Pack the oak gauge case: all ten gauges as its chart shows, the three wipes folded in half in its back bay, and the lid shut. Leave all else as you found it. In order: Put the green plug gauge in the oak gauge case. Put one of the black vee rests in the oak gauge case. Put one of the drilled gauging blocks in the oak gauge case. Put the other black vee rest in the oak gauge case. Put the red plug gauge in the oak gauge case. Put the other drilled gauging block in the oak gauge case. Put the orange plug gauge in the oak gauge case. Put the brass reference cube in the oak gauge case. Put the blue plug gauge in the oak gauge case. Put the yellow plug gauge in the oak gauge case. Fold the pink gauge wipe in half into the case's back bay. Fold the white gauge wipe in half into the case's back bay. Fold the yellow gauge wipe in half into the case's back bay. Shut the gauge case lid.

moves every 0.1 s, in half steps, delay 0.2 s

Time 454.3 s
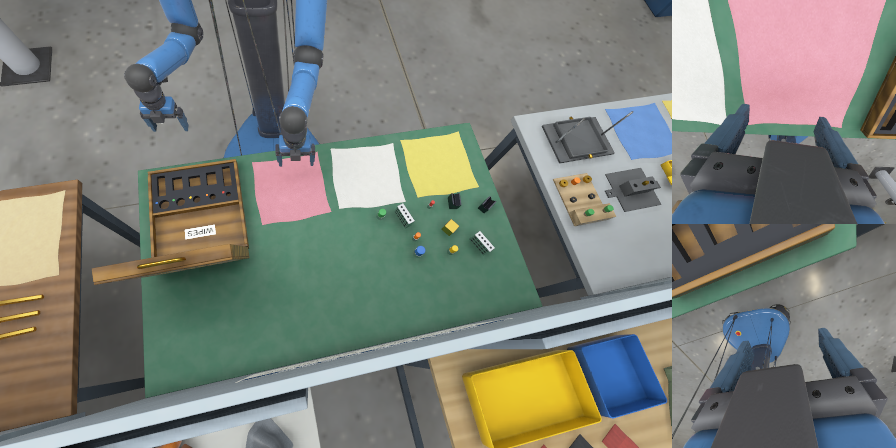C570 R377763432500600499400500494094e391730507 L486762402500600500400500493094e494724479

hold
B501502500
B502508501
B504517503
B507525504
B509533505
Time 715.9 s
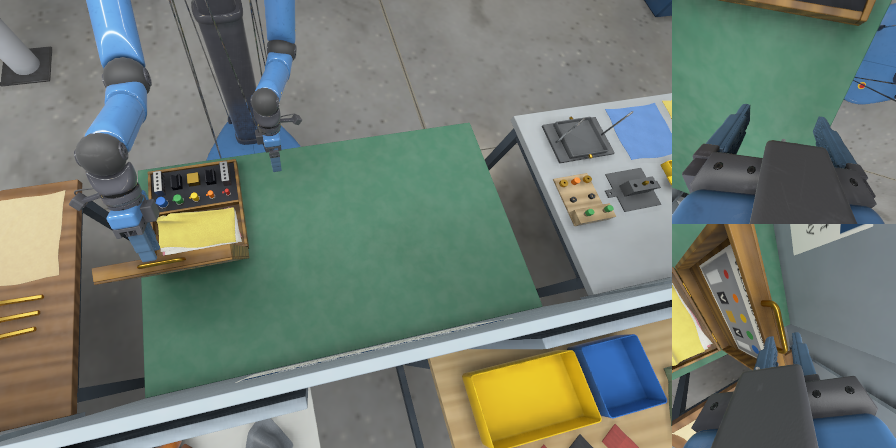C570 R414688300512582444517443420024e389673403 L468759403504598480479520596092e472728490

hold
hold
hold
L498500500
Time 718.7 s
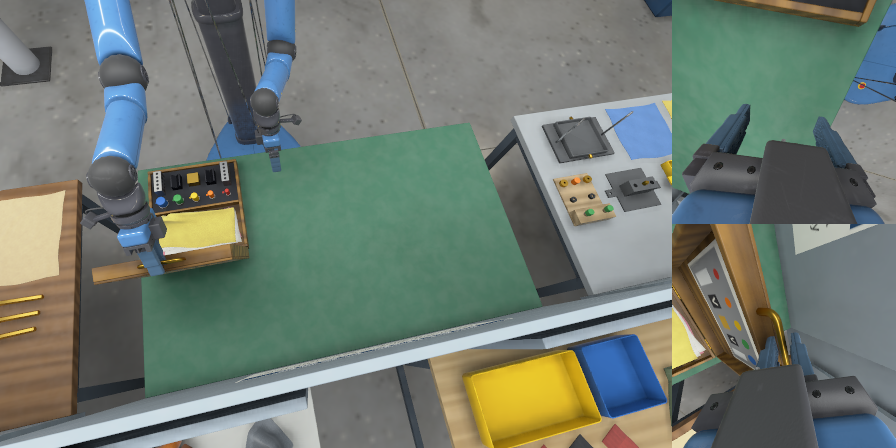C570 R415698295512582444518443420021e389670402 L468759403504598480480520596092e471728490

R502500502500500500495
hold
R500498500498500500497
hold
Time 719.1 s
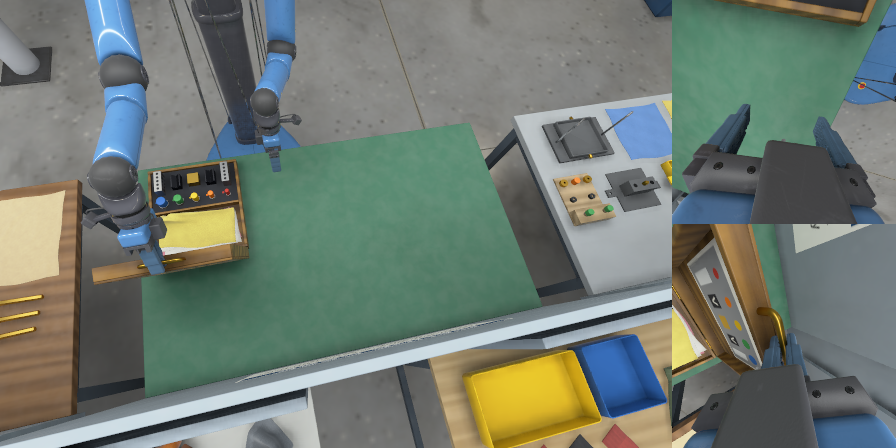C570 R415698295512582444517443420010e389670402 L468759403504598480480520596092e471728490

hold
R500498500500498500497
hold
hold
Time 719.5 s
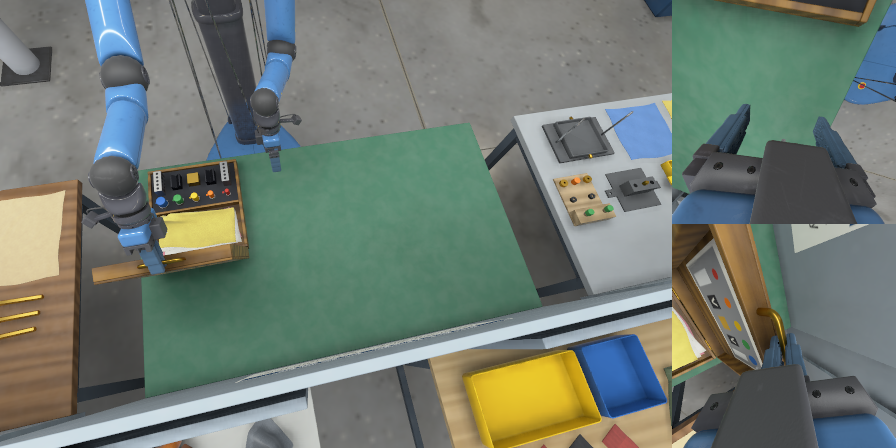C570 R415698295512582444516443420009e389671403 L468759403504598480480520596092e471728490

hold
R500496506
R498492516
R493488530498496502500
R491484542
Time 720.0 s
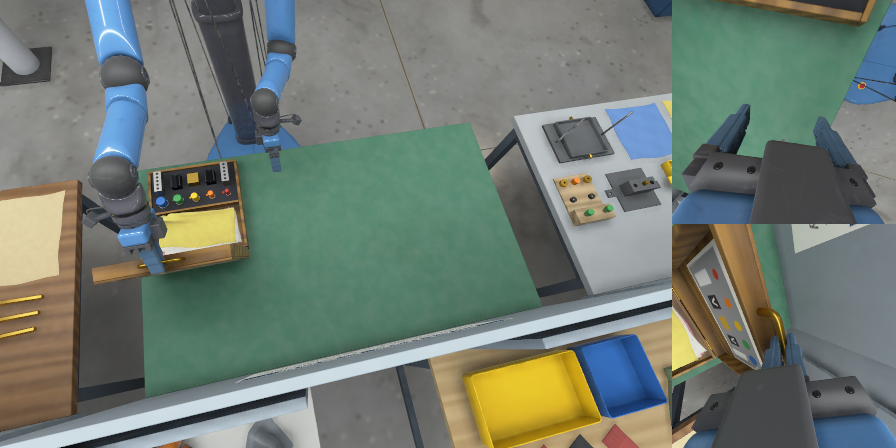C570 R415698295512582444516443420009e389671403 L468759403504598480480520596092e471728490

R489484550498496502500
R489484552496496502500
R487484552
R487486552498498502500
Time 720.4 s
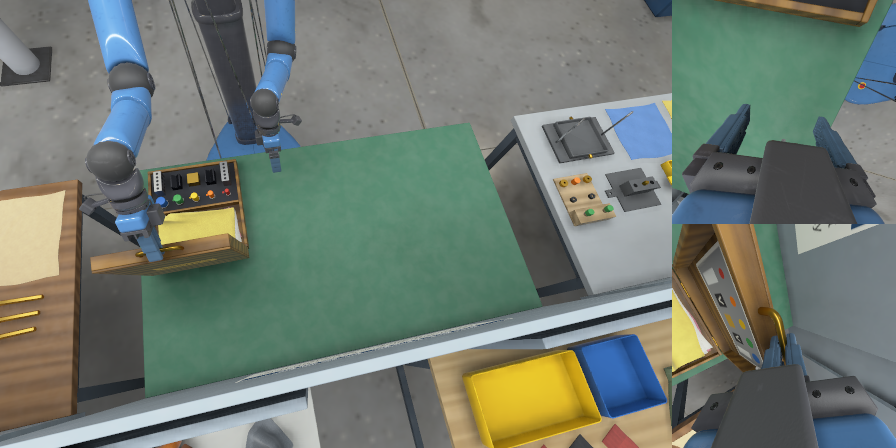C570 R414696303513581443517442421009e388681407 L468759403504598480480520596092e471728490

R487490550
R487490550498498504500
R487492552496498504500
R487494552
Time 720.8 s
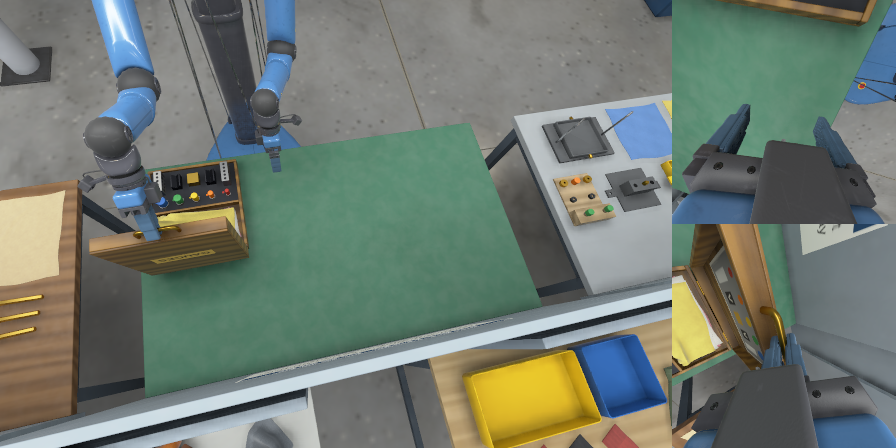C570 R411694312514580442516440422009e386691413 L468759403504598480479520596092e471728490

R487496552498498502500
R487498552498498502500
R487500550498498502500
R485502550498498502500
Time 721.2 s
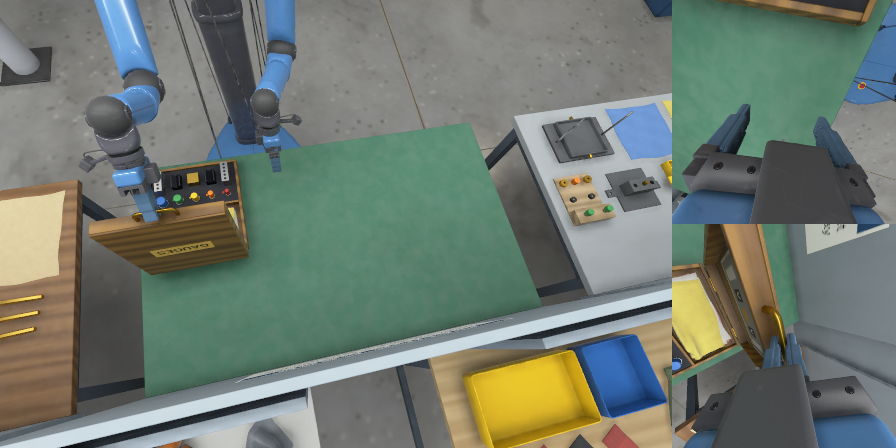C570 R409693325514579440516438423009e385699419 L468759403504598480479520596092e471728490

R485504548498498502500
R487504544
R489504534498498504500
R492502522
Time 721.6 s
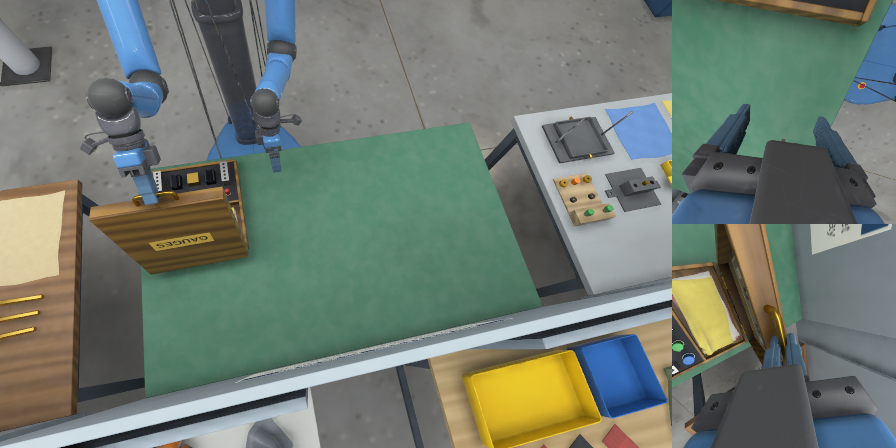C570 R407694335514577438516437424009e383706426 L468759403504598480479520596092e471728490

R494500510
hold
hold
R494500510
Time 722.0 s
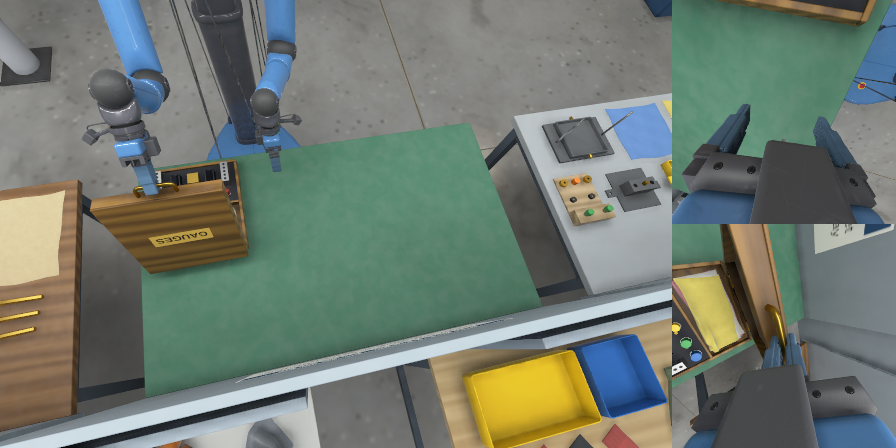C570 R405695341514577438516436425009e383709429 L468759403504598480479520596092e471728490

R490504522
R487510538498500504500
R483516552
R481520562498498502500
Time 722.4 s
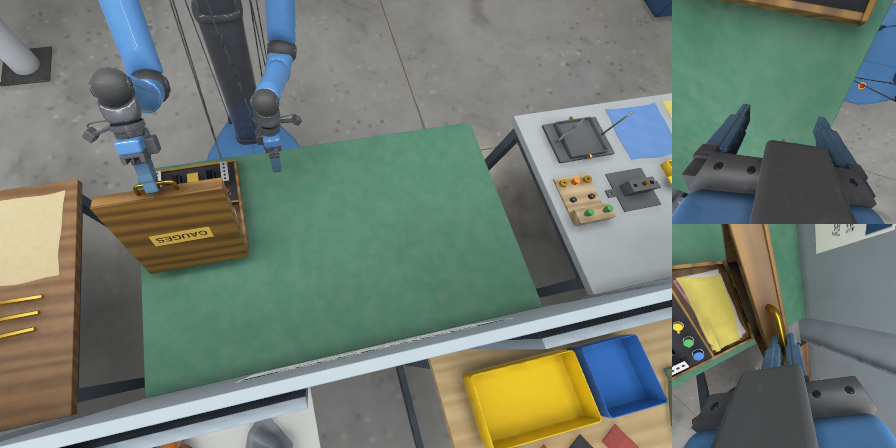C570 R405696343514577438516436425009e382710431 L468759403504598480479520596092e471728490

R481524562496498502500
R481526560
R481530560498500504500
R481532560
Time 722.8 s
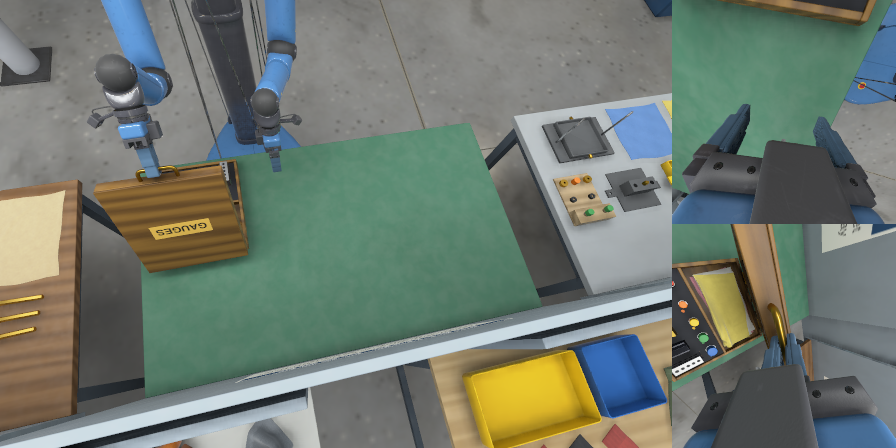C570 R402700355515575436516434427009e380718441 L468759403504598480479520596092e471728490

R479536560
R479538558
R481540556
R481544554
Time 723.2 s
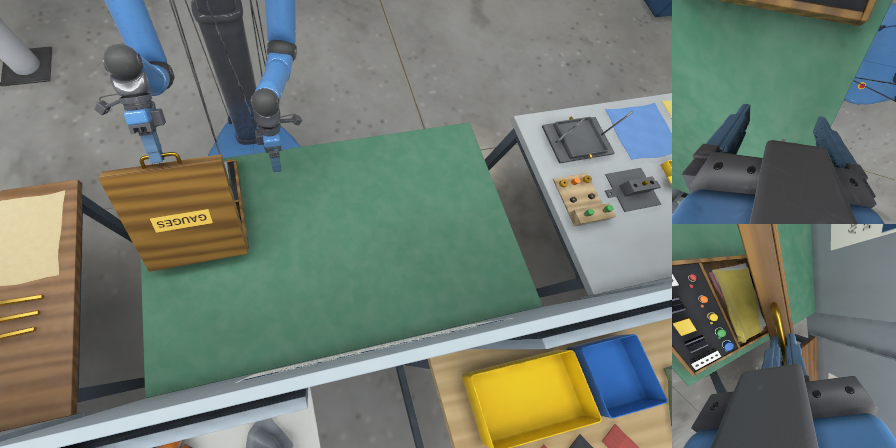C570 R399706369514574435516433427010e376724456 L468759403504598480479520596092e471728490

R481546552
R481548550
R481550548
R481552546
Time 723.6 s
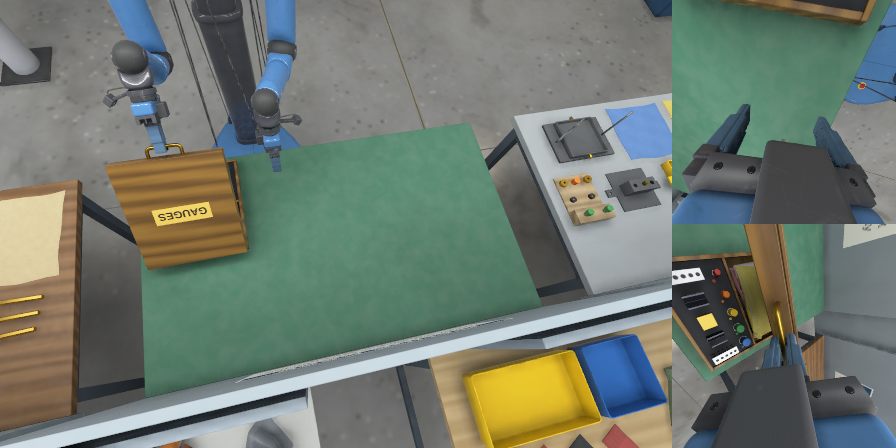C570 R397715381514574435516433427010e371729472 L468759403504598480479520596092e471728490

R481556544
R481558542500500502500
R481558540
R481560536
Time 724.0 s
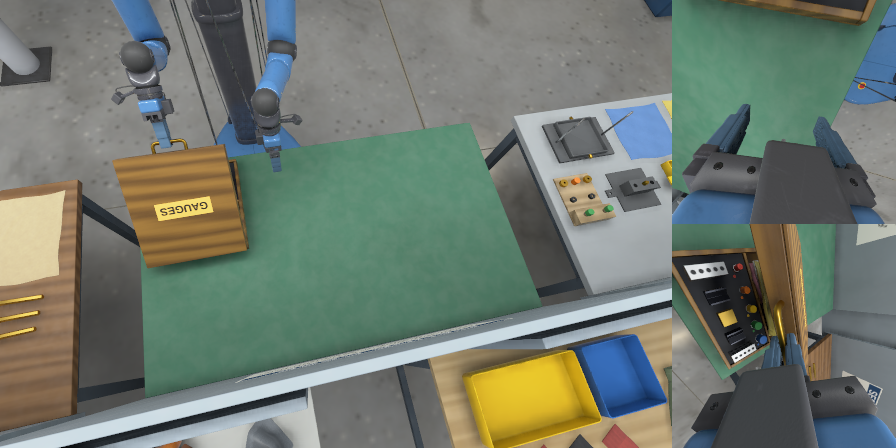C570 R394726391514574435516433427010e365730491 L468759403504598480479520596092e471728490

R481562534
R483564532
R483566530
R484568528
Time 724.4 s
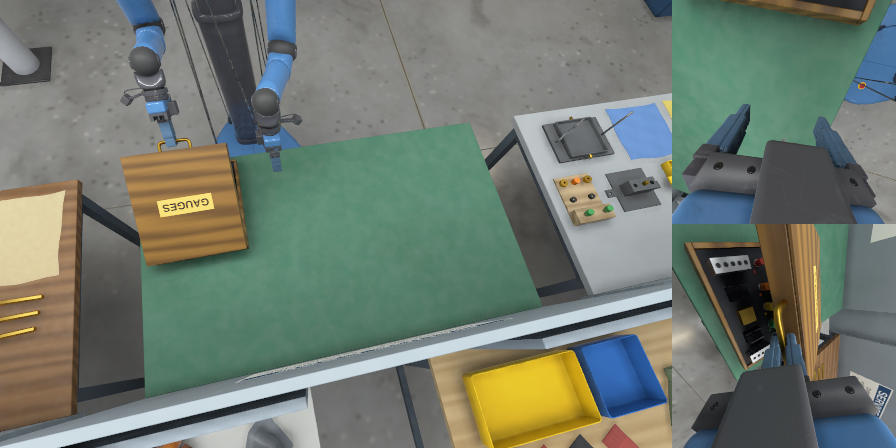C570 R392739400515574435516433428010e360727507 L468759403504598480479520596092e472728490

R484568524
R484570522
R486568520
R486562516
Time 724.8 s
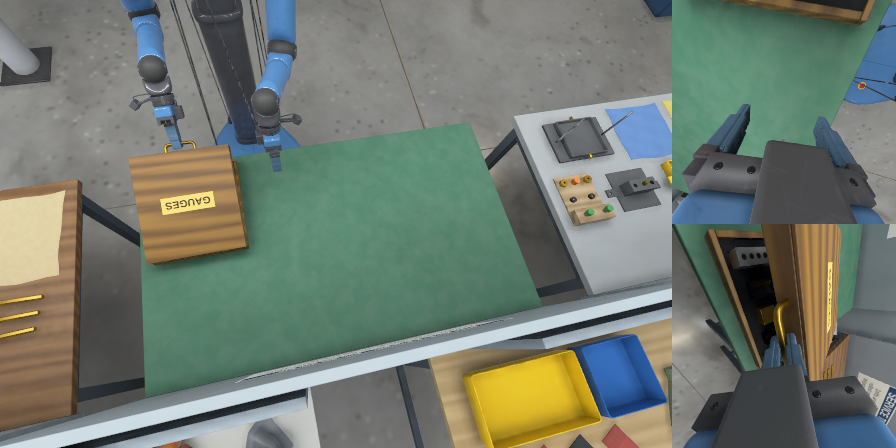C570 R391753406515574435516433428010e355723518 L468759403504598480479520596092e471728490

R486556512
R488548508
R488540506
R488534504
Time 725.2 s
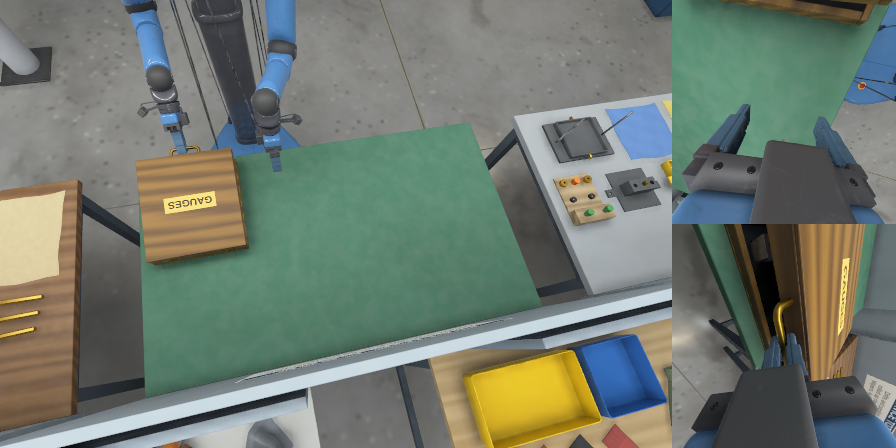C570 R390766410515574435517433428010e353720523 L468759403504598480479520596092e471728490

R490530504
R490522502
R490514502
hold
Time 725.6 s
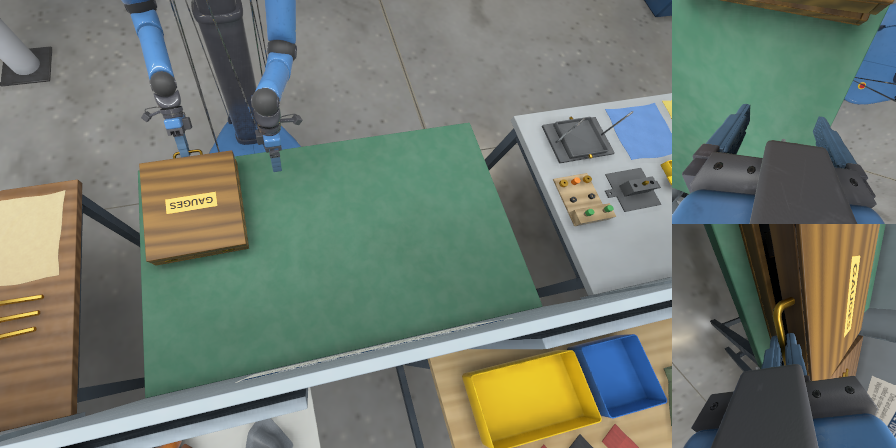C570 R390773411514574435517433428010e353720523 L468759403504598480479520596092e471728490

hold
hold
R490506500
R490510500
R488514500
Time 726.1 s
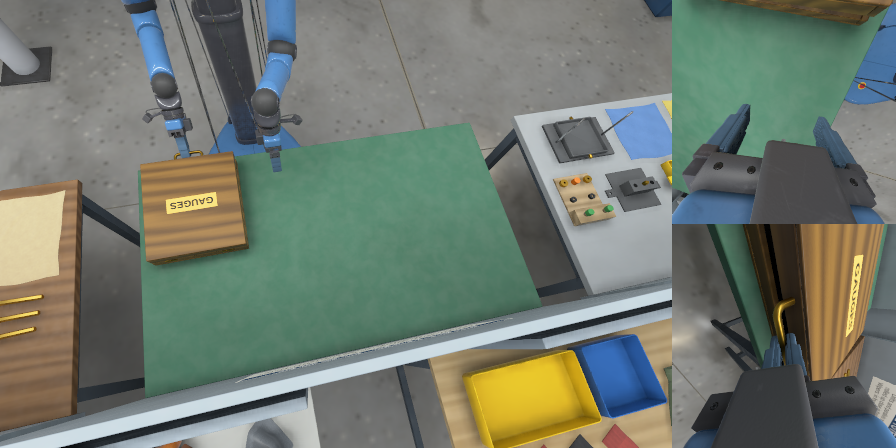C570 R390774411515574435517433428009e353720523 L468759403504598480479520596092e471728490

R488516500
R488518500
R488520500
R488516500
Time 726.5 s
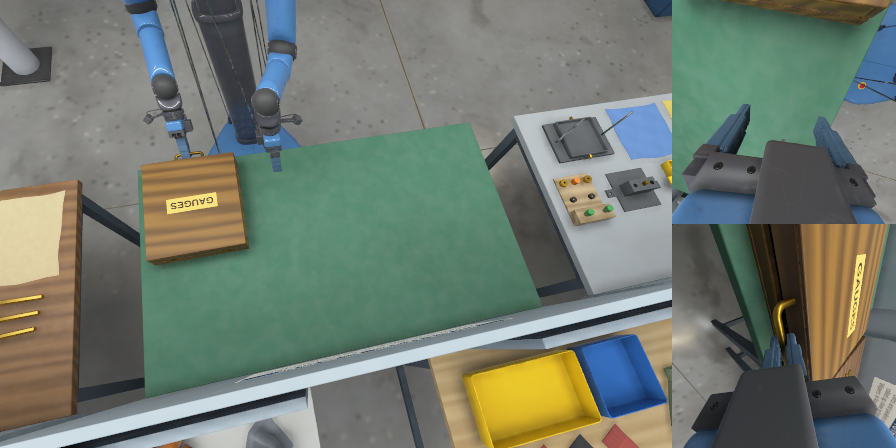C570 R389776411515574435517433428009e353720523 L468759403504598480479520596092e471728490

R488512500
R488512500
R488512500
R488512500502504502500
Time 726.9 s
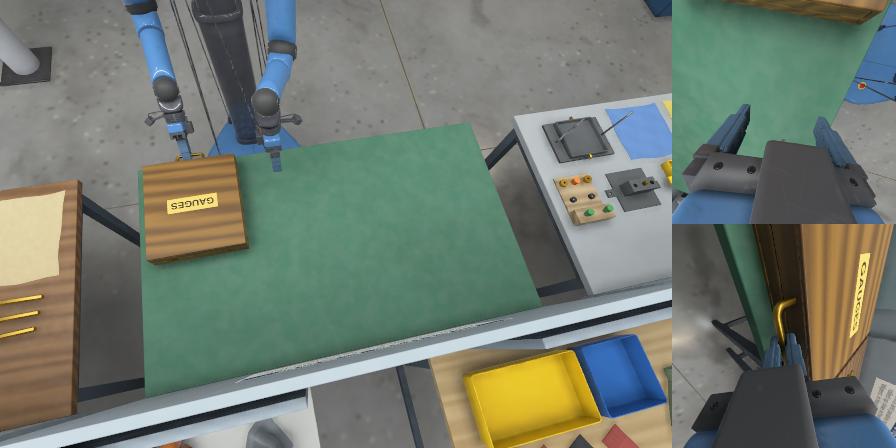C570 R389779411515574435517433428009e353720523 L468759403504598480479520596092e472728490

R488514500
hold
hold
hold
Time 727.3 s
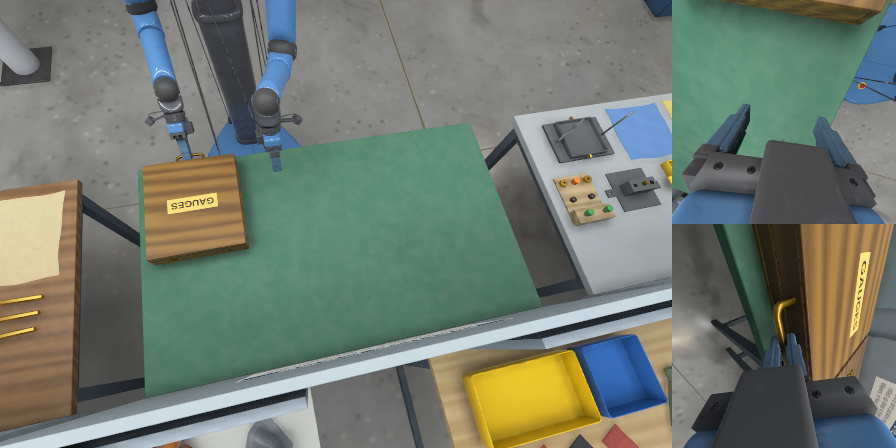C570 R389779411514574434516433428009e353720523 L468759403504598480479520596092e471728490

hold
R488516500502502500503
R488514500
R488512500504502502511
R492508498
R498500498502502500503
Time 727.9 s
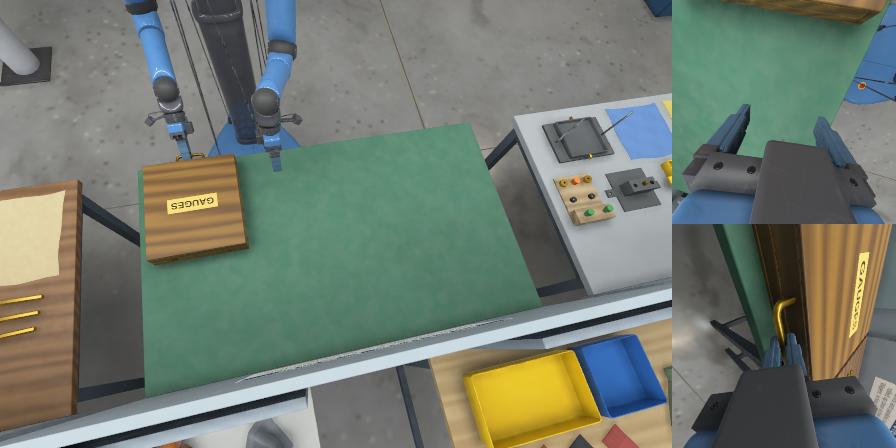C570 R389780411514574434516433428013e354720523 L468759403504598480479520596092e471728490

hold
R502498502
hold
hold
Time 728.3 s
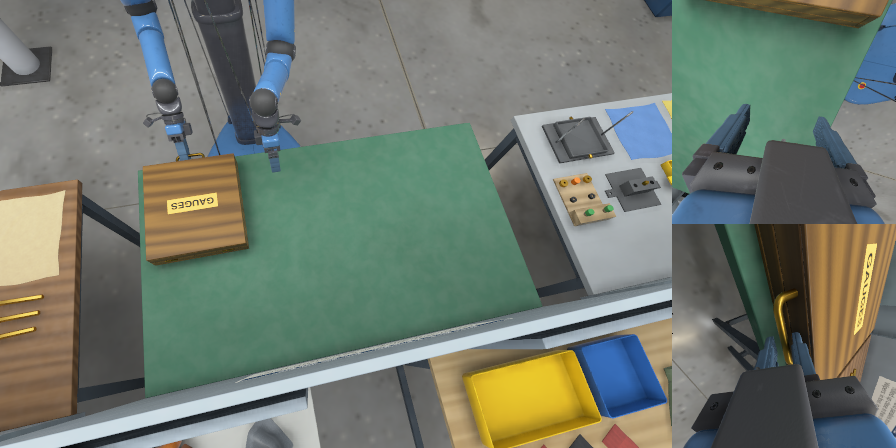C570 R387780411513575435516434427024e354721523 L467759403504598480480520596092e471728490

hold
hold
hold
R500496504
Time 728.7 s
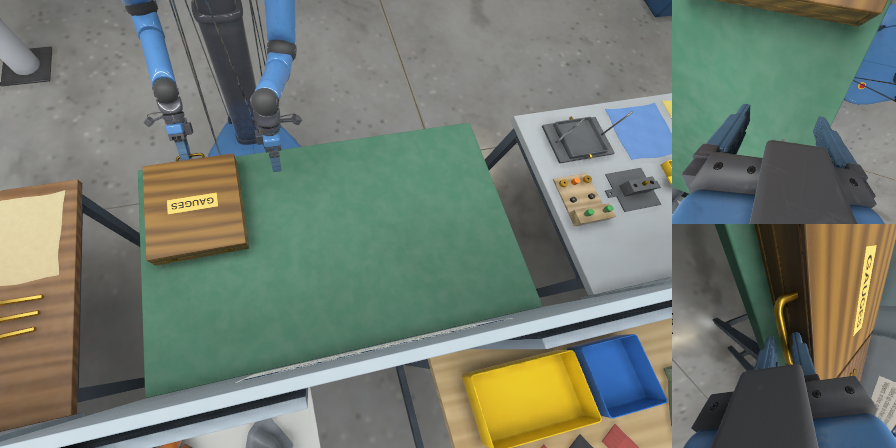C570 R388780411513575435516434427024e354721523 L468759403504598480480520596092e471728490

R500490508
R498484514500500498500
R496478520
R494474522
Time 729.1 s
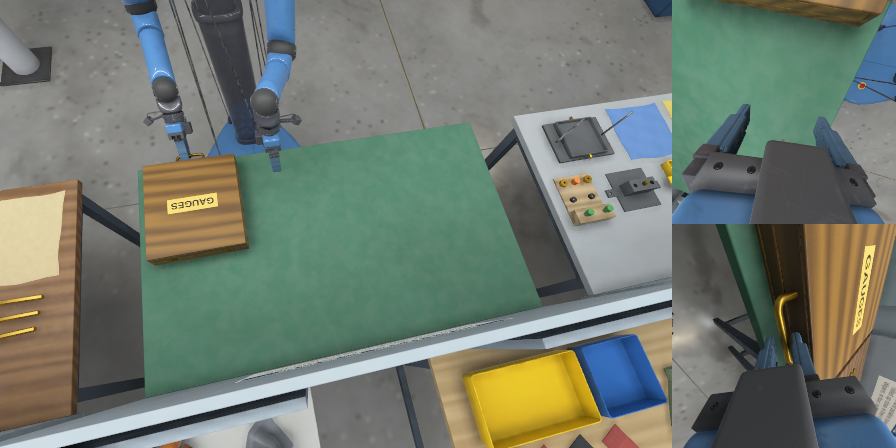C570 R388779412513575435516434427024e353720524 L468759403504598480480520596092e471728490

R494474522498500500512
R492470524500500500500
R490468526504500500530 L500500500
R486466526506500500500
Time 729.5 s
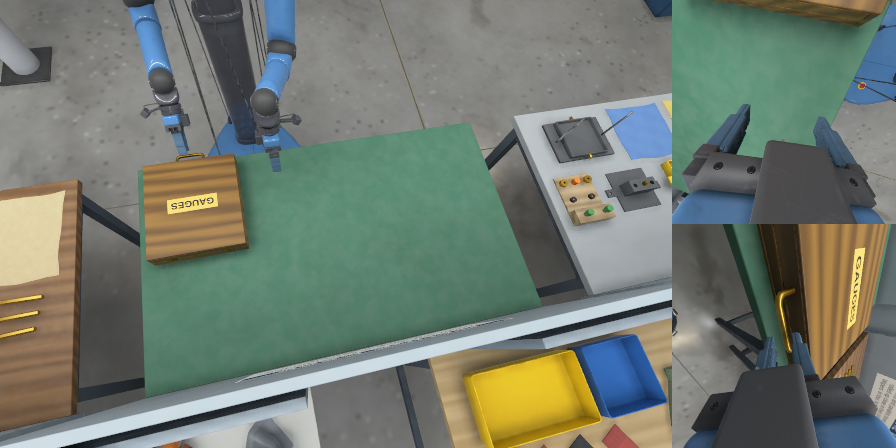C570 R386774416514575435515433427024e351717529 L468759403504598480480520596092e471728490

R482464528508500502532
R481462530510500502500
R481462530510500502520
R482462528510500502500
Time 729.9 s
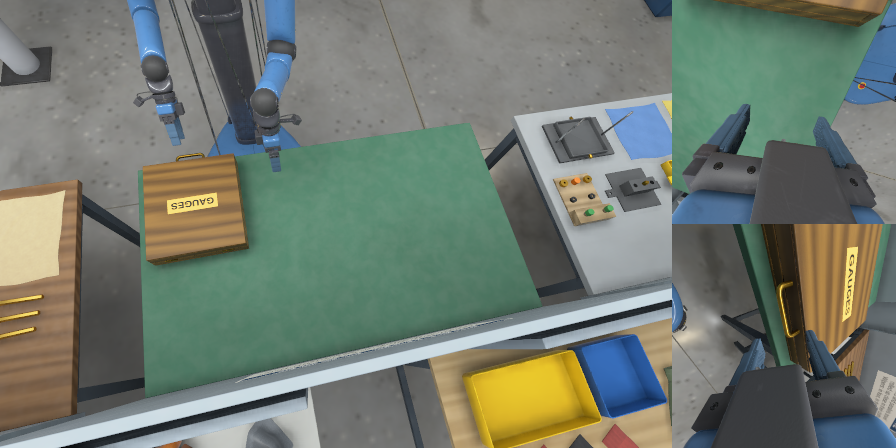C570 R383766422513577438516437424067e352714535 L468759403504598480480520596092e471728490

R484466524508500502508
R488474518506500502500
R492484512
R494494504502500500500
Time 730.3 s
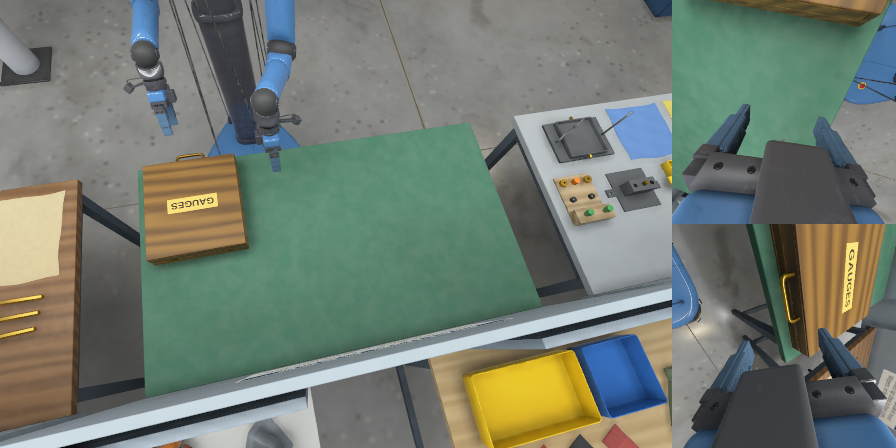C570 R379758428512582444517443420093e356711540 L468759403504598480480520596092e471728490

R498498500
hold
hold
R500500500
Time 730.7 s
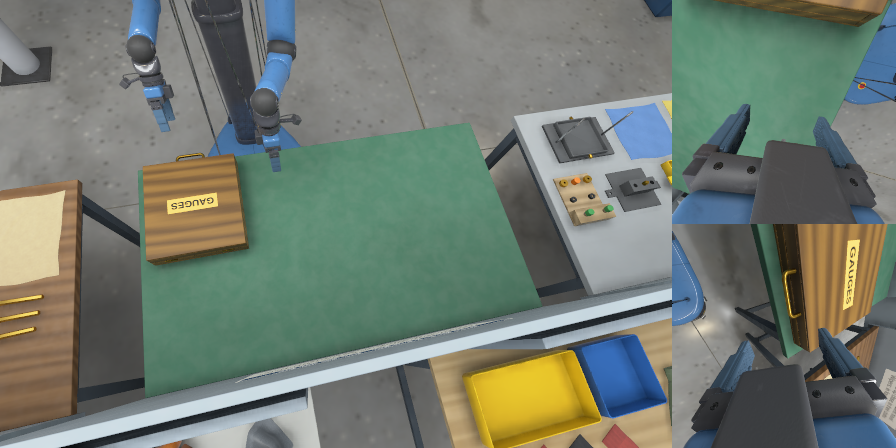C570 R378756430512583446517444419093e358710541 L468759403504598480480520596092e471728490

hold
hold
hold
hold
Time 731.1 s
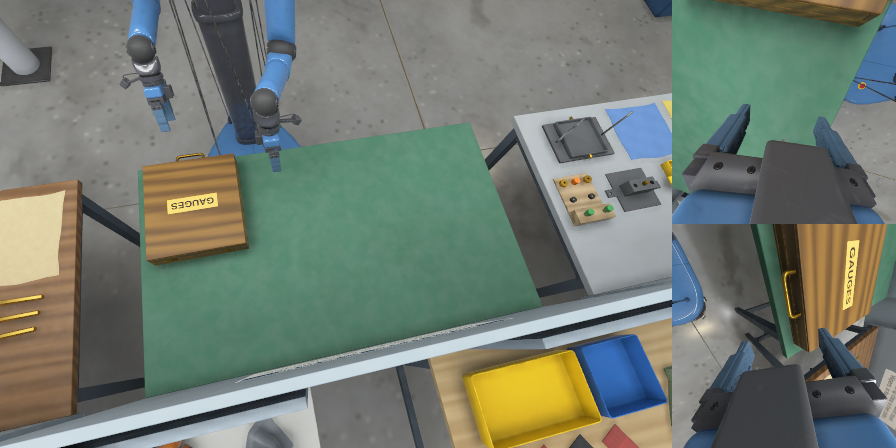C570 R378756430512583446517444419093e358710541 L468759403504598480480520596092e471728490

hold
hold
hold
hold
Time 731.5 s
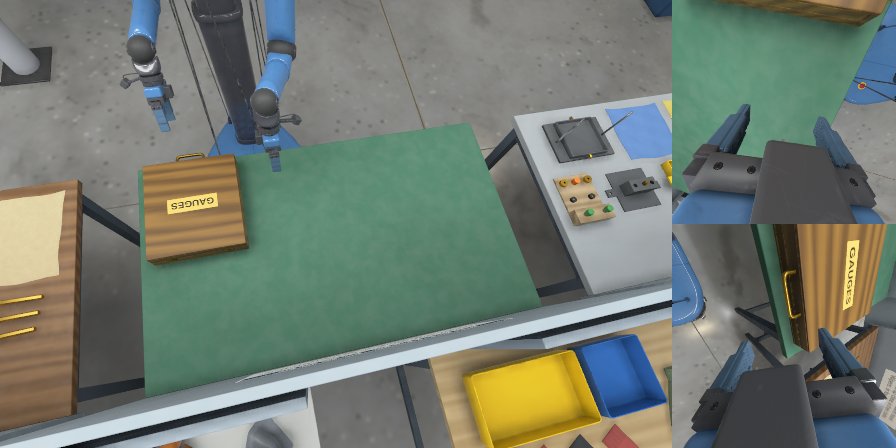C570 R378756430512583446517444419093e358710541 L468759403504598480480520596092e471728490

done
